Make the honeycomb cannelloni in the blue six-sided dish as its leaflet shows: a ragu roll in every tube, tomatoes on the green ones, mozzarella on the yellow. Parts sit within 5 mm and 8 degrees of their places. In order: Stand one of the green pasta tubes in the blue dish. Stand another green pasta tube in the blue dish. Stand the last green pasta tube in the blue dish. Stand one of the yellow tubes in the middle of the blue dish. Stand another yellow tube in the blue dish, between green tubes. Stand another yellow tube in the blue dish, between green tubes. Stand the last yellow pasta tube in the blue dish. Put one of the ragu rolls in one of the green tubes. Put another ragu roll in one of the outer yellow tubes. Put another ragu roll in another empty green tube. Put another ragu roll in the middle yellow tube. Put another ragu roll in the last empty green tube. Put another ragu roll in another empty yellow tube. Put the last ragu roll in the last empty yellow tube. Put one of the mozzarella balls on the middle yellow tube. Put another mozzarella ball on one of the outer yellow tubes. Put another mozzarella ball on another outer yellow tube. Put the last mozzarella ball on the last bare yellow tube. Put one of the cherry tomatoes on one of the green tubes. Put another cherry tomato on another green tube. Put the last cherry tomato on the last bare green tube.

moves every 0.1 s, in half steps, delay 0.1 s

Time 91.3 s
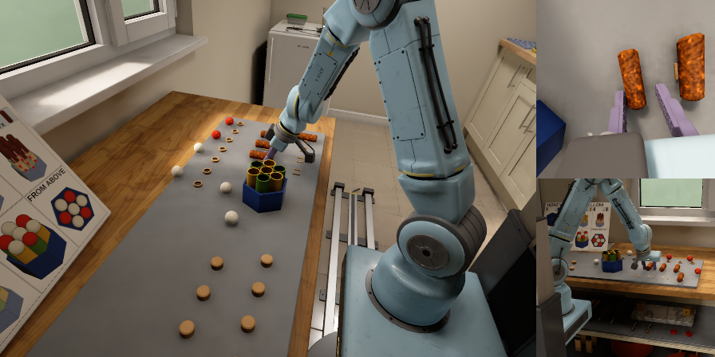C535 R505620438459591511524499597038e543508388

hold
R500500500
hold
R500498500498500495500
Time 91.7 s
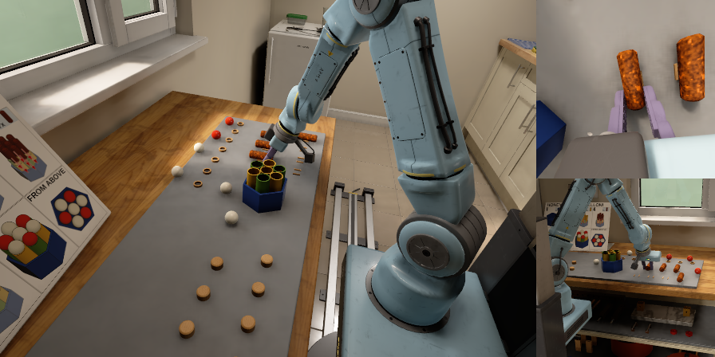C535 R505620438459591511524499597022e543508388

R500494500495500487500
R498490499494500478500
R498486499493500469500
R497484501491500464500
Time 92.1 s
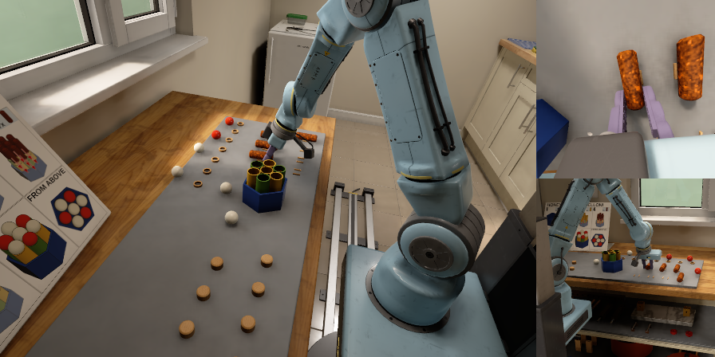C535 R505618438471595507524500597022e536509383

R497484501492500462500
R497486501492500462500
R495488502492500462500
R492488503492500462500
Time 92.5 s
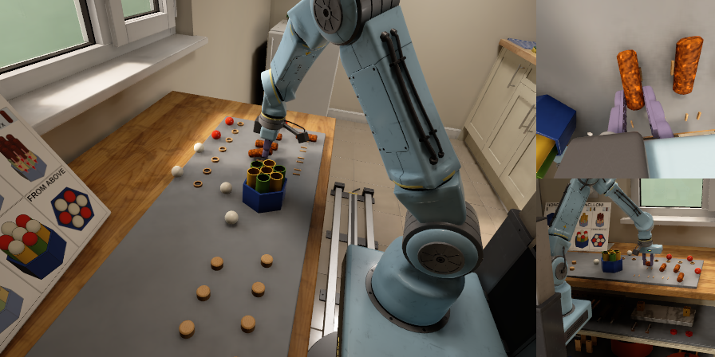C535 R504615438499600501524500597022e523514377

R491488501491500464500
R493488501491500464500
R490490503491500464500
R490492503489500463500
